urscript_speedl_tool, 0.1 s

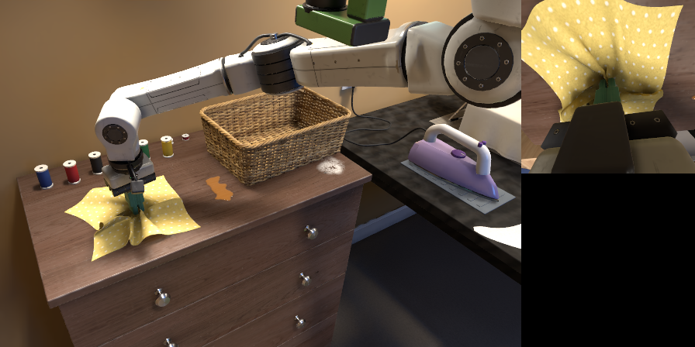R -267 593 733, -2 99 11, 79 -5 61, 3. Camera 608, 1 56 83, 100 -2 0

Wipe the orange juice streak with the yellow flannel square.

speedl(in_tool([0.018, 0.202, 0.013, -0.50, -0.05, 0.24]), a=5)
rq_move(243)
